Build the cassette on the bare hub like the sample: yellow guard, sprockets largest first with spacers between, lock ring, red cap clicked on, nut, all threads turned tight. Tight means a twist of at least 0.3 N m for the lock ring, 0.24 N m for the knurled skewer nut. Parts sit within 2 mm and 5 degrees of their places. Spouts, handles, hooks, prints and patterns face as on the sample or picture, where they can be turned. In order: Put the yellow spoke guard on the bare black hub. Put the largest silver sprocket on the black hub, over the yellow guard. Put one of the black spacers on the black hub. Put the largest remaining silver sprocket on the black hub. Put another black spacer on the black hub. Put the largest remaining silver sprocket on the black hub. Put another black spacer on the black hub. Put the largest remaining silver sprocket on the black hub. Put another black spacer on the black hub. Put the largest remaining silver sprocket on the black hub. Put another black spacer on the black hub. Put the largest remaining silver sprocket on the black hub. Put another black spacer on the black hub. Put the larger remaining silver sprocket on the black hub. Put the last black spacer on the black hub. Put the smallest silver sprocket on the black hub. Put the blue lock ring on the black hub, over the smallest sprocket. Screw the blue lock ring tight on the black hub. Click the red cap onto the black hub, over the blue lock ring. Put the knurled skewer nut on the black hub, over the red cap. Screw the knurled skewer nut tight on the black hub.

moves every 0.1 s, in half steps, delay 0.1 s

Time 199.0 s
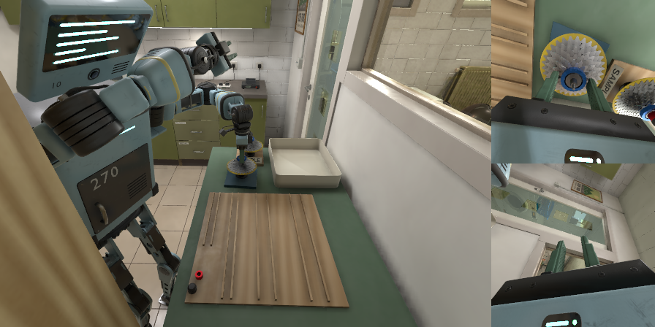C533 R488528465544498590451416522030e427543350 L497642477500600500488500599053e452586540

L498500500500400500500
L500500500500398500500
L500500500500400500500e502496498
L500502500502400500500
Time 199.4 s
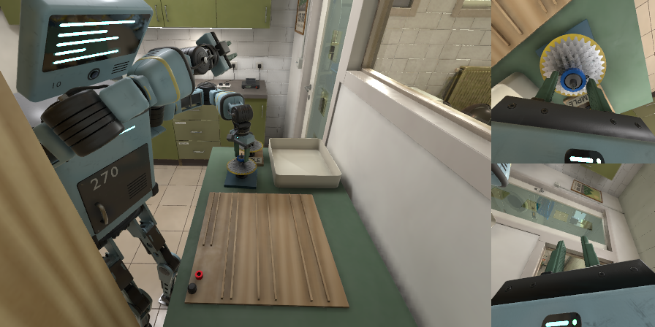C533 R488528465544498590451416522030e427543350 L497642477499600500418500558053e452586540

L500500500502398498500
L500502500500398498500
L500500500500406498500
L500500500500442500500
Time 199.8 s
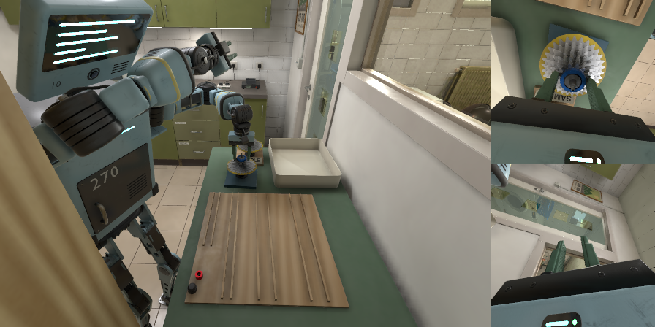C533 R489528465544498590451416522030e427544350 L497642477500600500401500488053e452586540

L500500500500478500500
hold
L500500500500500500481
hold
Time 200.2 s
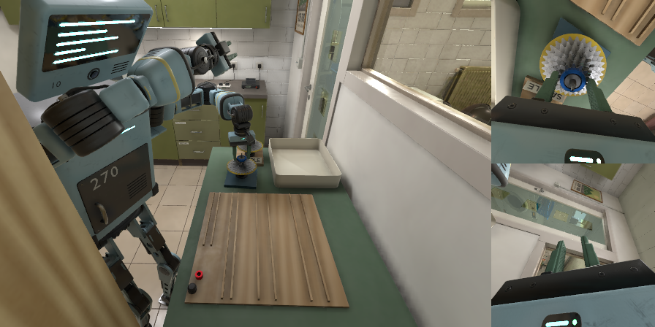C533 R488528465544498590451416522030e427544350 L497642477500600500402500478053e452586540

hold
hold
L500500498500508500500
L500500498500544500500
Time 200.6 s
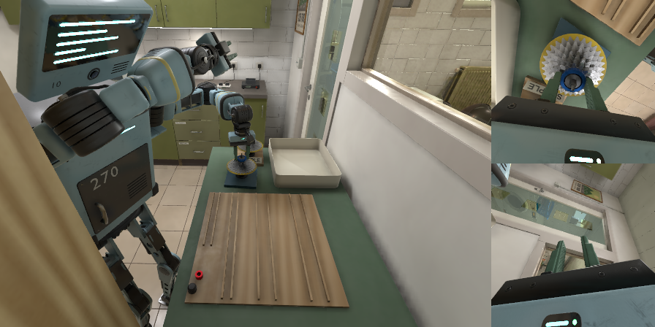C533 R489528465544498590451416522030e427544350 L497642477500600500402500479043e452586540

L500500500500580500500
L500500500500598502500
L500500500500602502500
L500500500500602502500
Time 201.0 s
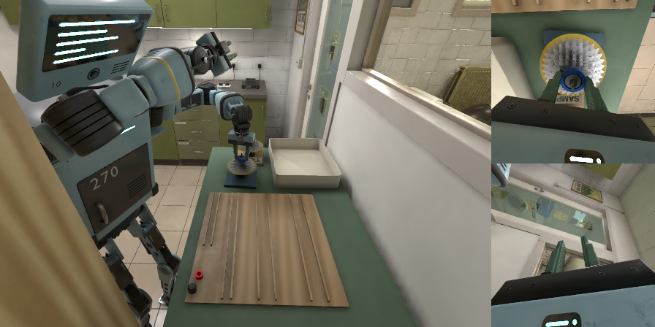C533 R488528465544498590451416522030e427544350 L497642477500600500411500545043e452586540

L500500500500600502500
L500500498500602502500
L500500498500598502500e502494500
L500500498500572502500
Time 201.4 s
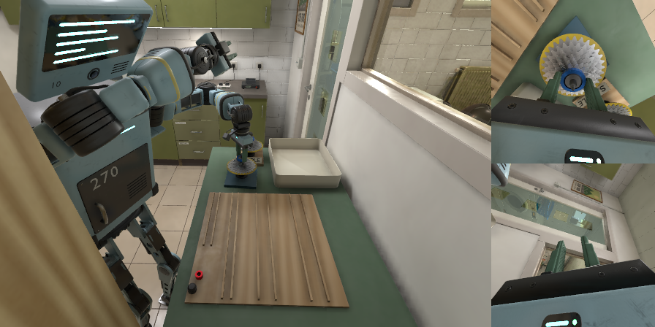C533 R488528465544498590451416522030e427544350 L497642477501600500456500590043e452587540

L500500498500544502500
L500500498500532502500
L500500498500530500500
L500502498500530500500
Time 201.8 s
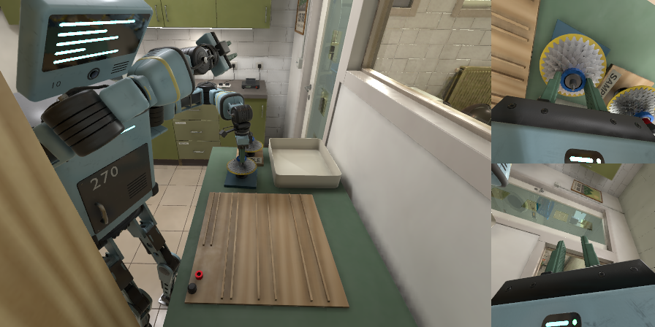C533 R488528465544498590451416522030e427544350 L497642477500600500491500600043e452586540

L500502498500528500500
L502502498500522500500
L502502498500514500500
L500502498500512500500
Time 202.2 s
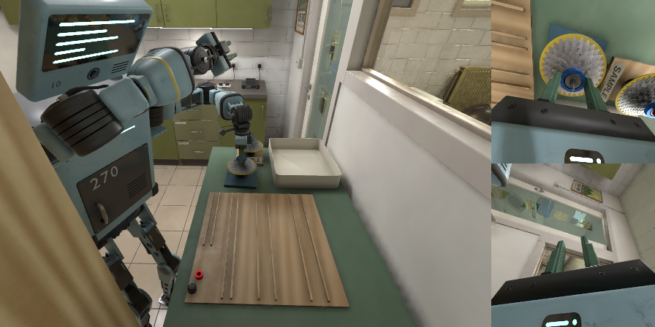C533 R488528465544498590451416522030e427544350 L497642477500600500505500600043e452586540

L500502498500512500500
L500500500500498500500
hold
hold
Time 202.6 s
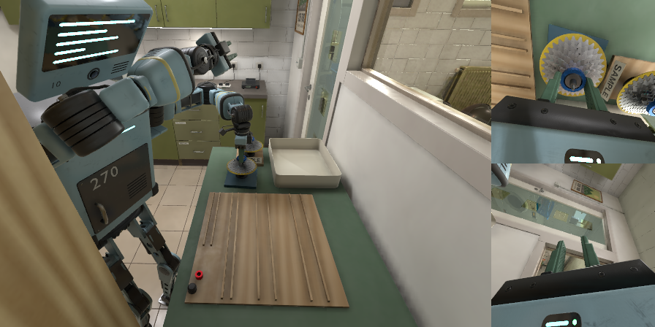C533 R489528465544498590451416522030e427544350 L497642477500600500507500600043e452586540

hold
hold
L500500500500502500500
L500500500500506500500
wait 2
L500500500500506500500
L500500500500508500500
hold
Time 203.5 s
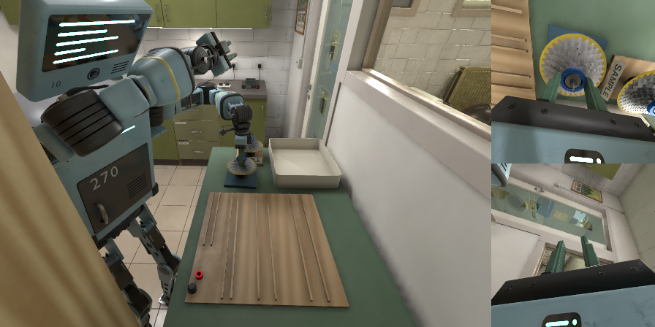C533 R488528465544498590451416522030e427544350 L497642477500600500508500600043e452586540

L500500500500508500500
hold
hold
L500500500500506500510
hold
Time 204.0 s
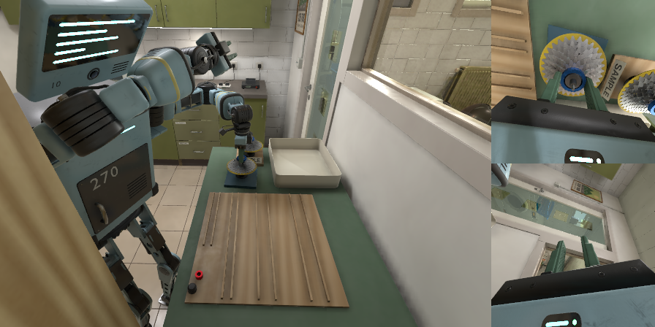C533 R488528465544498590451416522030e427544350 L497642477500600500509500600043e452586540

hold
hold
hold
hold
L500474500
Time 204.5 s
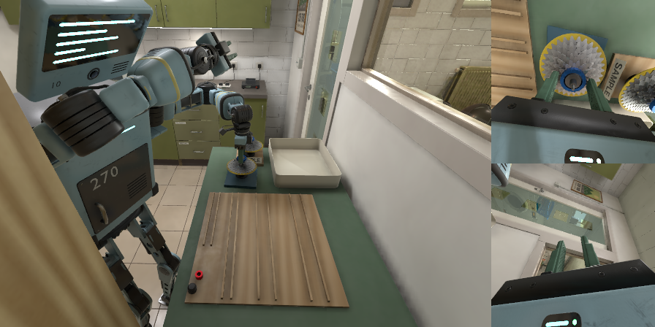C533 R488528465544498590451416522030e427544350 L497642477500600500512500599053e452586540

L500448496500500500495
L497430480500496500500
L490432458500492500488
L482454421500486500500
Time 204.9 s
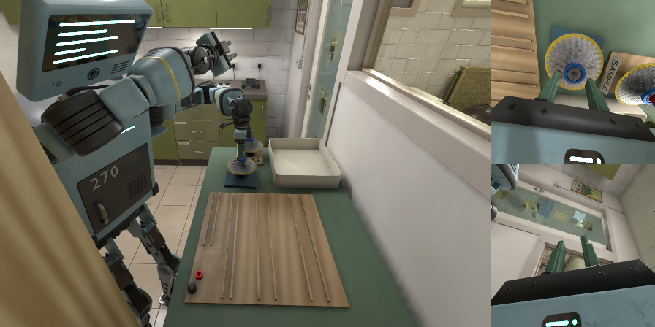C533 R488528465544498590451416522030e427543350 L496630474501600499510500600041e455585538

L474482389500480500500
L471498373500476502497e584506417
L471500373500474500500
L469500373500474500500
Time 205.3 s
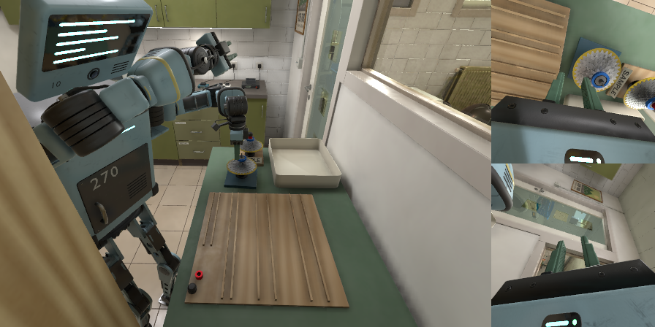C533 R489528465544498590451416522030e427543350 L491626451500600500495500600033e472586521

L467502374500474500500
L469502375498474500500
L471502375498474500500e548498381
L469502373498474500500e539494376
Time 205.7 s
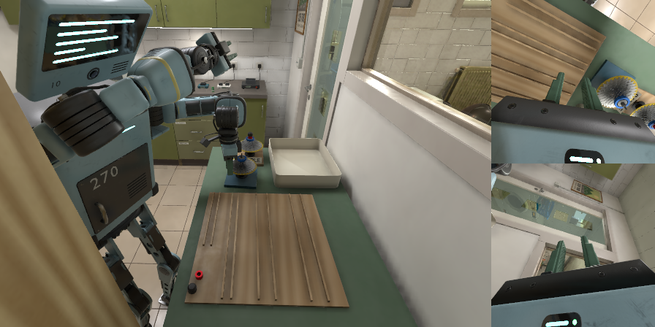C533 R489528465544498590451416522030e427544350 L484627424500600500476500597033e485587496

L469504375500476500500
L469514375500476500500
L471526377498474500500
L472536379498474498500
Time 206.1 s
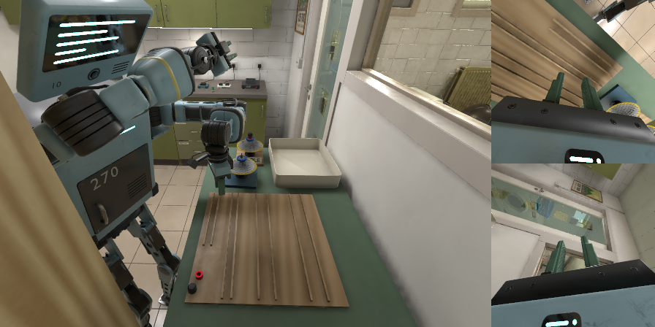C533 R488528465544498590451416522030e427543350 L479628401500600501461499592033e489587475

L472544381498474498500
L472548383498474500500
L472550385498474500500
L474552387498472500500
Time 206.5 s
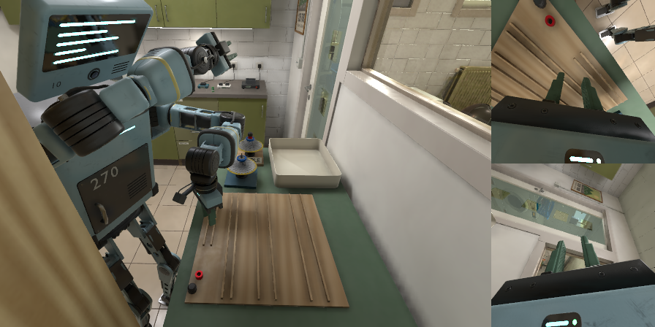C533 R489528465544498590451416522030e427543350 L472638371500600501441499581033e484592443

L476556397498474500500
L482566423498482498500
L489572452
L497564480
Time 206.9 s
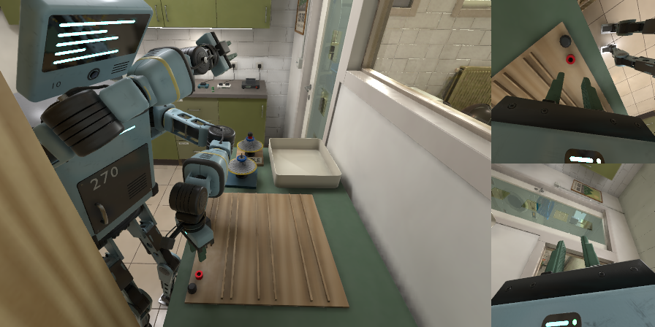C533 R488528465544498590451416522030e427543350 L467651352500600501429500571033e476598427

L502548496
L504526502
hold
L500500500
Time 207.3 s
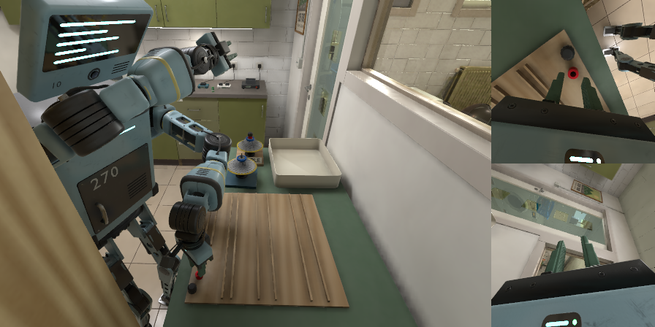C533 R489528465544498590451416522030e427543350 L467659351500600500429500571033e475602427

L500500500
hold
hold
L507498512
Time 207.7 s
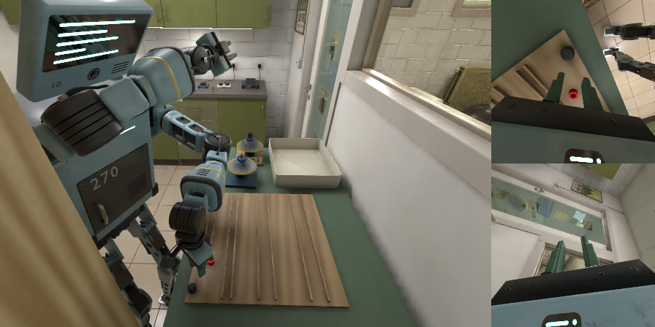C533 R488528465544498590451416522030e427543350 L467659351500600500429501571033e475602427

L517496525
L526494539
L531494546
L526496543
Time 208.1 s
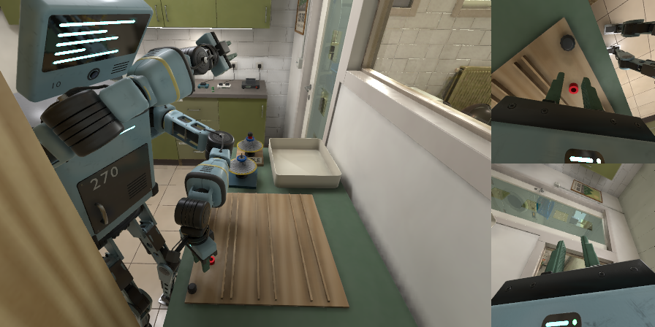C533 R488528465544498590451416522030e427544350 L471659357501600500429501571033e479601435

L520498531
L511498517
hold
hold
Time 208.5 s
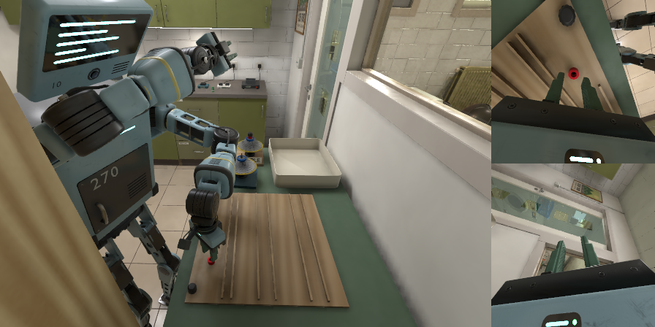C533 R489528465544498590451416522030e427544350 L474658362501600499429501571033e481601439

hold
hold
L500522502
L502542504500500502500
L502544504
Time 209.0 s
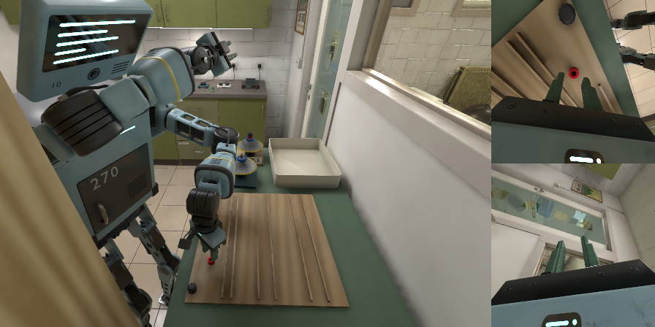C533 R488528465544498590451416522030e427543350 L474659363501600500429501571033e481602439

L500532502500500500500
L498520500
L498512500500500500480
L500504500
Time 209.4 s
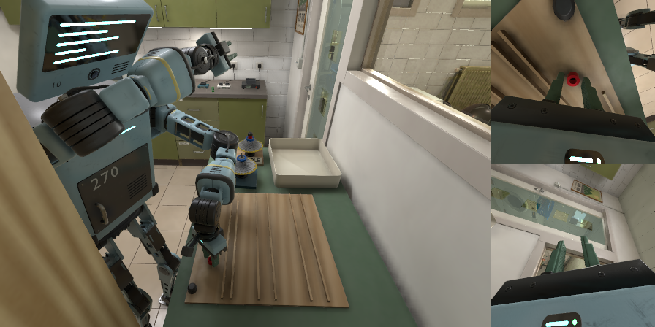C533 R488528465544498590451416522030e427543350 L475667363500600500429500571032e480606440

hold
L502500500
hold
hold
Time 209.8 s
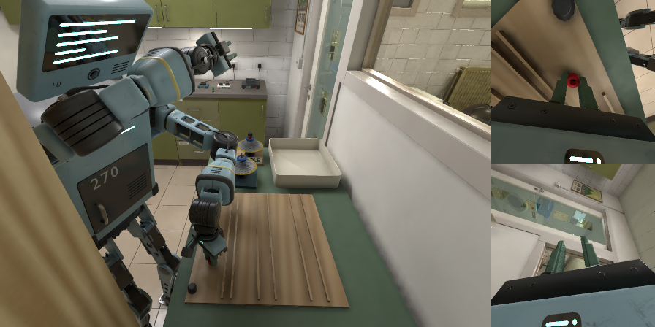C533 R488528465544498590451416522030e427544350 L475667363500600500429500571021e480606440

hold
L500472500
L502442506
L508420530
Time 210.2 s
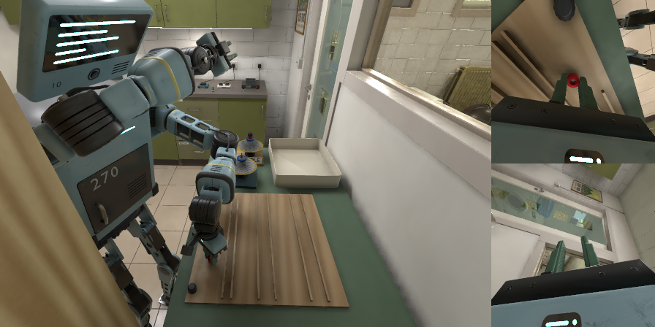C533 R489528465544498590451416522030e427543350 L475661364500600500429500571021e481603440

L511416557
L519418587
L522426605
L522428615
